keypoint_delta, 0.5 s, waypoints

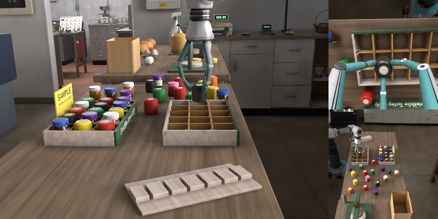R 104 244 1116, 0 100 0, -59 0 -81, 40, tips 0 -26 198, 22 14 199, -24 14 199. Base. Camera 351, -1 27 96, 100 3 0

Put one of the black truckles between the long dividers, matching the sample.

R500556502492500489508500511t500502499i496498499m504498499 B500500500
